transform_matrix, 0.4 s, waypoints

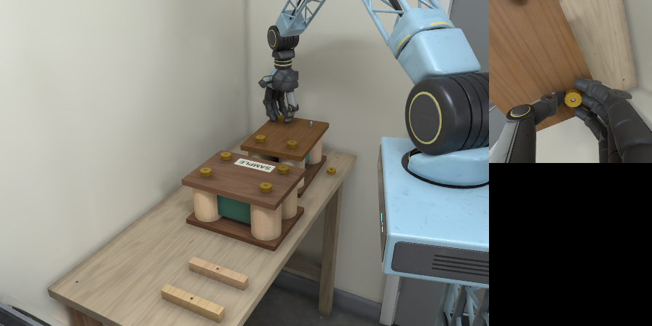R 477 -663 174, -1 0 -100, 74 -67 -1, 30, tips 0 -23 176, 30 16 178, 0 30 178, -30 19 178. Base. Camera 245 782 754, 22 -86 -47, -97 -24 -3
matrix: 0.673 0.739 -0.009 0.477 0.739 -0.673 -0.001 -0.663 -0.006 -0.006 -1.000 0.174; gripper: 0.030; thumb: 0.000 -0.023 0.176; index: 0.030 0.016 0.178; middle: 0.000 0.030 0.178; ring: -0.030 0.019 0.178
base: 0.000 0.000 0.000

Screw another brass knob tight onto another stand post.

matrix: 0.870 0.494 -0.012 0.479 0.494 -0.870 0.008 -0.662 -0.007 -0.013 -1.000 0.174; gripper: 0.028; thumb: 0.000 -0.025 0.176; index: 0.030 0.008 0.178; middle: 0.000 0.027 0.178; ring: -0.030 0.012 0.178
